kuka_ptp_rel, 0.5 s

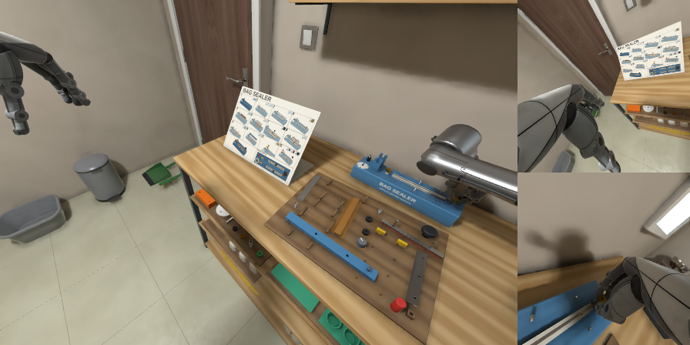R joints 51 71 -57 90 53 -106 127, 616 -600 85, -1 -4 -100, -20 -98 4, 9, tips 16 36 133, 26 62 135, 6 61 135, -11 47 60. L joints 57 112 -21 131 102 -76 48, 472 399 414, 0 0 -100, -100 0 0, 104, tips 9 10 133, 25 -112 135, 6 -113 135, -11 -113 131. Torso joints 660. Base. Camera 139 4 569, 76 5 -65, 6 -100 0

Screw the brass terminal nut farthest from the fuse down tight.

R: PTP_REL {A1 -3.76, A2 5.79, A3 -0.26, A4 7.83, A5 -4.57, A6 11.77, A7 -11.82}
R: GRIP(15.5)
R: SET_thumb({thumb_x 0.8, thumb_y -6.2, thumb_z 1.0})
R: SET_index({index_x 0.2, index_y 6.1, index_z 1.1})
R: SET_middle({middle_x -0.1, middle_y 5.0, middle_z 1.3})
L: PTP_REL {A1 0.04, A2 0.05, A3 0.04, A4 0.06, A5 0.04, A6 -0.01, A7 0.04}
